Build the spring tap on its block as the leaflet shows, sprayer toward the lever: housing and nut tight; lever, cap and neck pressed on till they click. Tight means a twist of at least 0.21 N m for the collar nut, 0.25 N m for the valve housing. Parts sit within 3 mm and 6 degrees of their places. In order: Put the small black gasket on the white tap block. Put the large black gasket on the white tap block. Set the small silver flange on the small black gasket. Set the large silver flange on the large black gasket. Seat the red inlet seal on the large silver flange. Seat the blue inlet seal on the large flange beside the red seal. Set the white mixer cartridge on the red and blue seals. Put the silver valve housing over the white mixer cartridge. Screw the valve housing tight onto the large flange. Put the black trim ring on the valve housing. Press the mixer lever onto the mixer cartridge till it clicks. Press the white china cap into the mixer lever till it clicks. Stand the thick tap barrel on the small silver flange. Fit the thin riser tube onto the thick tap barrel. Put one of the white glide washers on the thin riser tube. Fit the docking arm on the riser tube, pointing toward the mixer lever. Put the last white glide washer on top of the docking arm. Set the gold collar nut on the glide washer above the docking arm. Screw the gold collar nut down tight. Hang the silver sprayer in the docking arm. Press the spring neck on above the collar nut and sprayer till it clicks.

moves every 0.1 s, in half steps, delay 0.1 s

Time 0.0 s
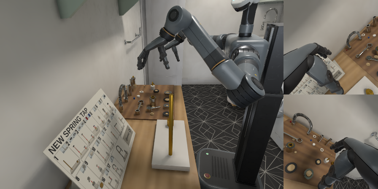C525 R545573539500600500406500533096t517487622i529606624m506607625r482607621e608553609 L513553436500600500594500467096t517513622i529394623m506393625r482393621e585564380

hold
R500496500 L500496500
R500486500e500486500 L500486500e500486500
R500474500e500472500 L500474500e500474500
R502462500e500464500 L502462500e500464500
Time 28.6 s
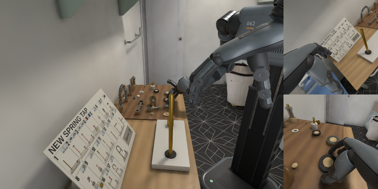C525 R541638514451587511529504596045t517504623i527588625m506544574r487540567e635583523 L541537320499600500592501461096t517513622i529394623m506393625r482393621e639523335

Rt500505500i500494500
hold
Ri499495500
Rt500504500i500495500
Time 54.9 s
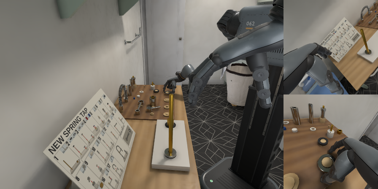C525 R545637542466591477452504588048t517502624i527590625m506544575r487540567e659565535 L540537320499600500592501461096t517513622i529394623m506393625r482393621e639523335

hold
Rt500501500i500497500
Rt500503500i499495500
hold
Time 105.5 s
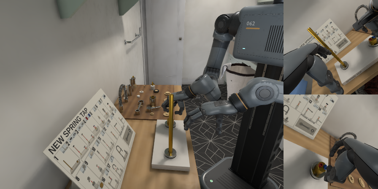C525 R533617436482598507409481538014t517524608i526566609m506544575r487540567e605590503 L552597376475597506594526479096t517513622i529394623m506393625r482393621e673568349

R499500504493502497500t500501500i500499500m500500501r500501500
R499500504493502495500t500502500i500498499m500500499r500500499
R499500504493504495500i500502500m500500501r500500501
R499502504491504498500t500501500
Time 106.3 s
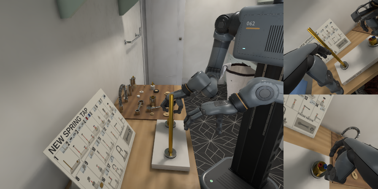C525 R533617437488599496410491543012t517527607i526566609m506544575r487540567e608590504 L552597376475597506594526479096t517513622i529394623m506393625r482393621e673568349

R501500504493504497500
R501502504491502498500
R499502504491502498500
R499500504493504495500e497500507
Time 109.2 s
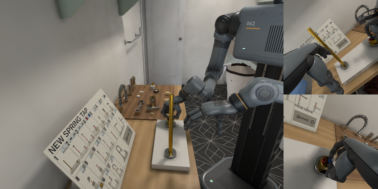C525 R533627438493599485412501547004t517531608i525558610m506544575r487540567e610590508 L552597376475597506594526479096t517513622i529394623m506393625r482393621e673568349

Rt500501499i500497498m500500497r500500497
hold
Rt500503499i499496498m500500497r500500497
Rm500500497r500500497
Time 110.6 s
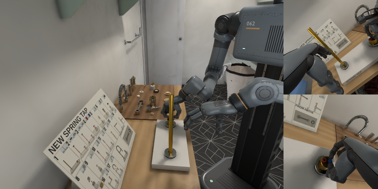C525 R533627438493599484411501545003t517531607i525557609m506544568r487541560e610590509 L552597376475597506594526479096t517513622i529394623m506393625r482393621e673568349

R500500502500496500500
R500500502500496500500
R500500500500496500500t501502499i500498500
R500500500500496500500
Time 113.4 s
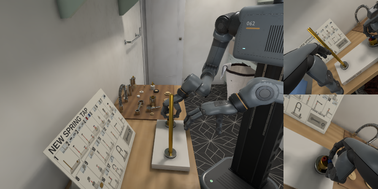C525 R533627439498598483402501521004t517531608i525557609m506544568r487541561e608587517 L552597376475597506594526479096t517513622i529394623m506393625r482393621e673568349

R500500500500496500500
R500500502500496500500
R500500500500494500500
hold
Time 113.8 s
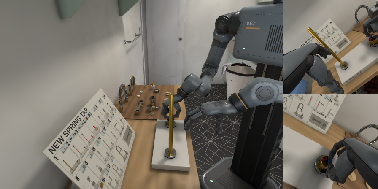C525 R533627439498599483402501518004t517531608i525557609m506544568r487541561e608587519 L552597376475597506594526479096t517513622i529394623m506393625r482393621e673568349

R500500500500496500500
R500500500500494500500
hold
R500500500500496500500
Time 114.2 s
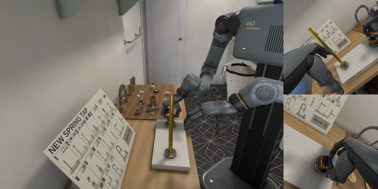C525 R532627439499599483401501514004t517531608i525557609m506544568r487541561e607587520 L552597376475597506594526479096t517513622i529394623m506393625r482393621e673568349

R500500500500494500500
hold
R500500502500496500500
R500500500500496500500
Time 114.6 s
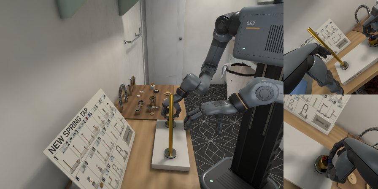C525 R532627439499599483401501511004t517531608i525557609m506544568r487541561e607586521 L552597376475597506594526479096t517513622i529394623m506393625r482393621e673568349

R500498500500496500500
R500498500500494500500
R500500500500494500500
R500500500500496500500
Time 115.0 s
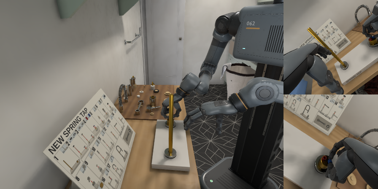C525 R532627439500599483400501507004t517531608i525557609m506544568r487541561e607586522 L552597376475597506594526479096t517513622i529394623m506393625r482393621e673568349

R500500500500496500500
R500500500500496500500
R500500500500496500500
R500500500500496500500
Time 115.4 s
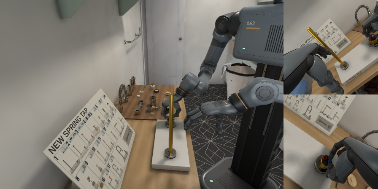C525 R532627439501599483400501504004t517531608i525557609m506544568r487541561e606585523 L552597376475597506594526479096t517513622i529394623m506393625r482393621e673568349

R500500500500494500500
hold
R500498500500496500500
R500500500500494500500
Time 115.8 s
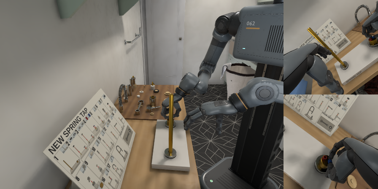C525 R532627439501599483400501501004t517531608i525557609m506544568r487541561e606585524 L552597376475597506594526479096t517513622i529394623m506393625r482393621e673568349

R500500500
R500500500500496500500
R500498500500496500500
R500498500500496500500
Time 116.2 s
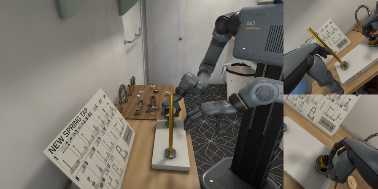C525 R533627439502599483400501497004t517531608i525557609m506544568r487541561e605584525 L552597376475597506594526479096t517513622i529394623m506393625r482393621e673568349

R500500500500494500500
hold
R500500500500496500500
R500500500500494500500
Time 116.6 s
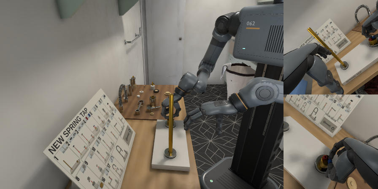C525 R533627439502599483400501494004t517531608i525557609m506544568r487541561e605584525 L552597376475597506594526479096t517513622i529394623m506393625r482393621e673568349

hold
R500498500500496500500e492494510
R500498500500494500500
hold
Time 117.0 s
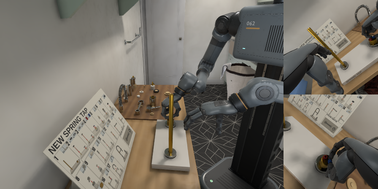C525 R532627439503599484401501490004t517531608i525557609m506544568r487541561e603583527 L552597376475597506594526479096t517513622i529394623m506393625r482393621e673568349

R500500500500496500500
R500500500500496500500
R500500500500496500500
R500500500500494500500
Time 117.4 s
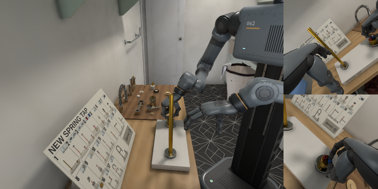C525 R532627439503599484401501487004t517531608i525557609m506544568r487541561e603582528 L552597376475597506594526479096t517513622i529394623m506393625r482393621e673568349

R500500500500494500500
R500500500500496500500
R500500500500496500500
R500500500500496500500
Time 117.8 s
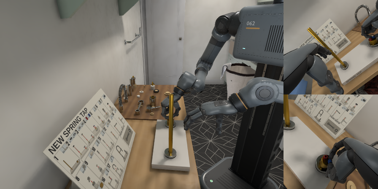C525 R532627439504599484401501483004t517531608i525557609m506544568r487541561e602582529 L552597376475597506594526479096t517513622i529394623m506393625r482393621e673568349

R500500500500496500500
R500500500500496500500
R500500500500494500500
hold
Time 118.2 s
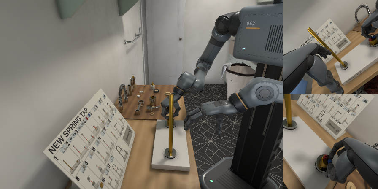C525 R532627439505599484402501479004t517531608i525557609m506544568r487541561e601581530 L552597376475597506594526479096t517513622i529394623m506393625r482393621e673568349

hold
R500498500500496500500
hold
R500500500500496500500
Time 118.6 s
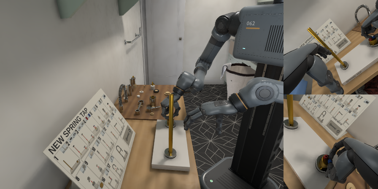C525 R532627439505599484403501477004t517531608i525557609m506544568r487541561e601581530 L552597376475597506594526479096t517513622i529394623m506393625r482393621e673568349

R500500500500494500500
hold
R500500500498496500500
R500500500498494500500
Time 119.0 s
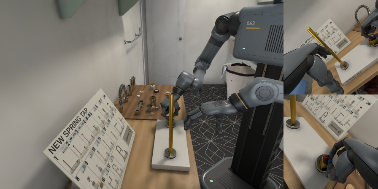C525 R532627439505599484404501474004t517531608i525557609m506544568r487541561e600580531 L552597376475597506594526479096t517513622i529394623m506393625r482393621e673568349

R500500500500496500500
hold
hold
R500500500500498500500
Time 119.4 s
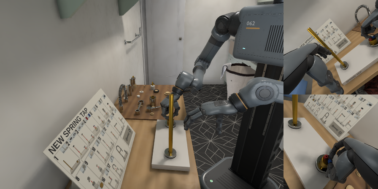C525 R532627439506599484404501471004t517531608i525557609m506544568r487541561e600580532 L552597376475597506594526479096t517513622i529394623m506393625r482393621e673568349

R498502500502496498500t500502499i500499499
Rt500501500i500499500
R498500502500500500500t500499500i500501500
Rt500498500
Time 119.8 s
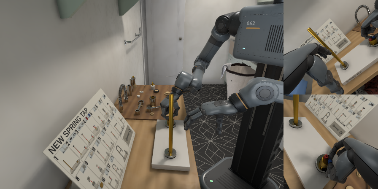C525 R532628439507599485405502469004t517531608i525557609m506544568r487541561e599579532 L552597376475597506594526479096t517513622i529394623m506393625r482393621e673568349

R500500500t500498500i500503500
Rt500497500i500503500
Rt500494500i501509500m500500502r500500502
Rt500496500i501507500m500500504r500499504
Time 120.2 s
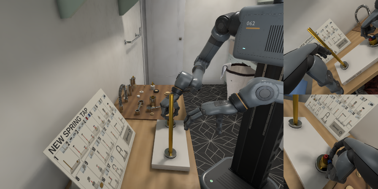C525 R532628439507599485405502470008t517528608i525560609m506544568r487541561e599579532 L552597376475597506594526479096t517513622i529394623m506393625r482393621e673568349

Rt500499500m500500505r500499504
Rm500500504r500499503
Rr500500502
hold
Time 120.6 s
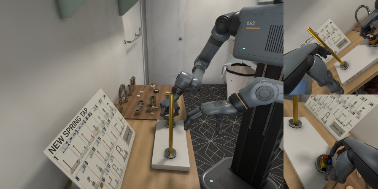C525 R532628439507599485405502470013t517526608i526567609m506544574r487540566e599579532 L552597376475597506594526479096t517513622i529394623m506393625r482393621e673568349

Rm500500501
hold
R502498500
R502484500
R500470500
R500464502
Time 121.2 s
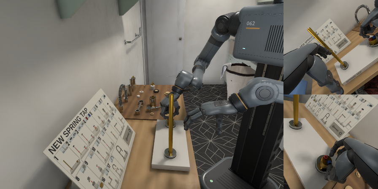C525 R532624439507599485405502470013t517526608i526567609m506544575r487540566e598579532 L552597376475597506594526479096t517513622i529394623m506393625r482393621e673568349

R500466500
R500480500
R500494500
hold
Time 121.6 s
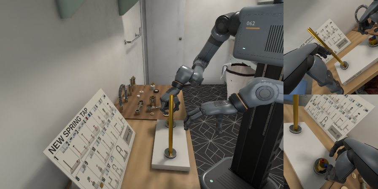C525 R532620439507599485405502470013t517526608i526567609m506544575r487540566e598578533 L552597376475597506594526479096t517513622i529394623m506393625r482393621e673568349

hold
Rt500499501i500501502
Rt500493508i501509510
Rt500481515i502523515
Rt500468514i503531512
Rt500471508i502526505
Rt500479500
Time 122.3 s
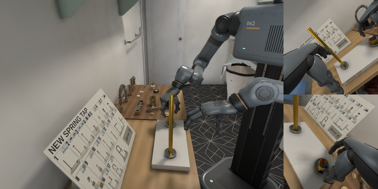C525 R532620439507599485405502470050t517502624i528594625m506544575r487540566e598578533 L552597376475597506594526479096t517513622i529394623m506393625r482393621e673568349

Rt500490498i501507499
hold
hold
Rt500502501i500499500
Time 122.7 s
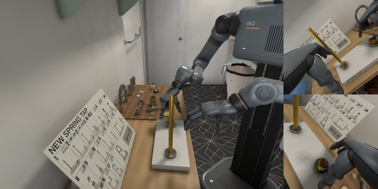C525 R532620439507599485405502470070t517488622i529605624m506544575r487540566e598578533 L552597376475597506594526479096t517513622i529394623m506393625r482393621e673568349

R500500500498506498500t500508502i499494501
R500500502495514495500t500512502i499489501
R502500502491524494500t500513501i499490500
R503498504489530494500
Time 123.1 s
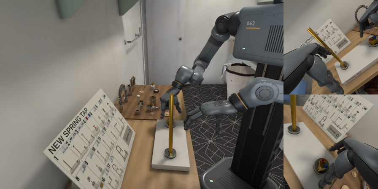C525 R532620439508598481403503477058t517495624i528594627m506544575r487540566e600580531 L552597376475597506594526479096t517513622i529394623m506393625r482393621e673568349

R503500504486532492500i499494499
R502500502484534493500i499491500e530514484
R503500504487534494500t500502498i499490500
R503500504487534494500t500508499i499490499
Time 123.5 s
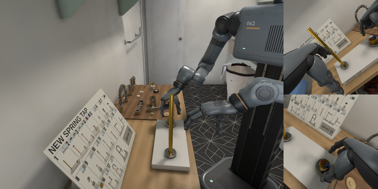C525 R533619439507595469400508502045t517503624i527585625m506544575r487540566e607584527 L552597376475597506594526479096t517513622i529394623m506393625r482393621e673568349

R505500503485534497500t500510500i499490500
R505502503485534497500t500510500i499488500
R504500501485534499500t500510500i499489500
R505500503485534499500t500508500i500494500
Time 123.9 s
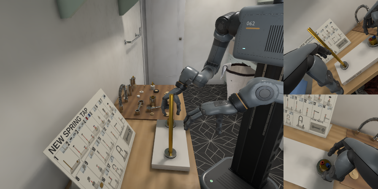C525 R533619439500590457404513527028t517514624i526572625m506544575r487540566e616586521 L552597376475597506594526479096t517513622i529394623m506393625r482393621e673568349

R504500501488528500500t500508500i500496500
R504502501490520500500t500506500i500499500
R502500502492518500500t500502500i499494499m500500499r500500499e515502491
R502500502492518502500t500501500i500499500m500500501r500500501
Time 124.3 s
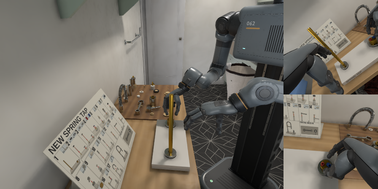C525 R534619439491586450412516544017t517522624i525566625m506544575r487540566e622587518 L552597376475597506594526479096t517513622i529394623m506393625r482393621e673568349

R502500500492518502500t500501500i500499500m500500501
R504500499494516501500t500506499i500497499m500500499r500500499e506500499
R504500499494516501500t500503500i500501500m500500499r500500501e494498509
R502502502492518502500t500503500r500499500
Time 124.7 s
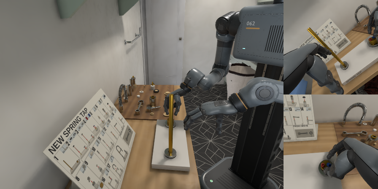C525 R534619439483583447418518554012t517525623i525563624m506544575r487540566e624587517 L552597376475597506594526479096t517513622i529394623m506393625r482393621e673568349

R502502502492518502500m500500501r500500501e509502494
R504500499492518502500e500500502
R504498499493518503500e493498507
R502500500493518503500
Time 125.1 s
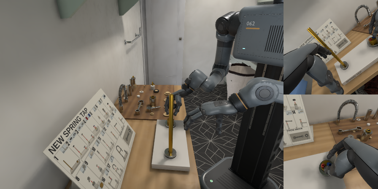C525 R535619439475580445426521564012t517526624i525565625m506544575r487540567e624587517 L552597376475597506594526479096t517513622i529394623m506393625r482393621e673568349

R502502502492518502500e509502492
R504500501493518503500e500502498
R504500499493518503500e491500504
R502500500493518503500
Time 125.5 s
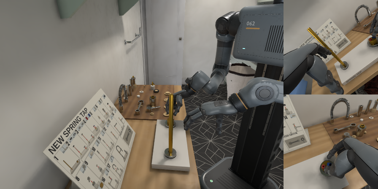C525 R535619439465576445435523573012t517526624i525565625m506544575r487540567e624588517 L552597376475597506594526479096t517513622i529394623m506393625r482393621e673568349

R502500500494518503500e504502489
R504502499494518503500e495502495
R504500499493518503500e486500503
R502500500493518503500
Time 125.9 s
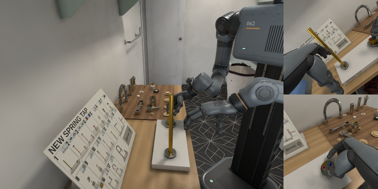C525 R535619439455572447446525580012t517526624i525565625m506544575r487540567e623588516 L552597376475597506594526479096t517513622i529394623m506393625r482393621e673568349

R502500500495518505500
R504500499495518505500e495504493
R504500499493518505500e480502502
R502502500493520505500
